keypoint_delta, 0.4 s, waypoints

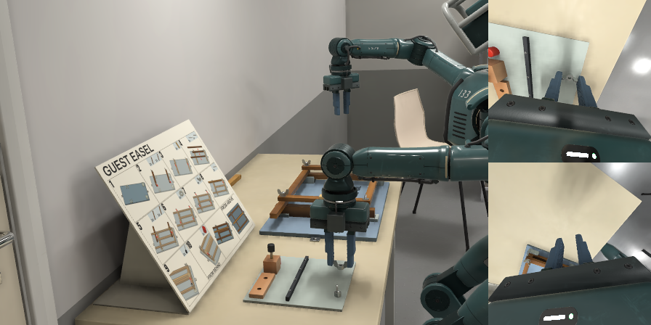R 304 349 1909, 0 100 1, 92 -1 39, 24. L 167 507 1093, 0 100 0, 94 0 -35, 29. Base. Camera 1323, -2 26 97, 100 6 0

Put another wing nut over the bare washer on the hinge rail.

R500500500 L510438527472501510527501489 B500500500
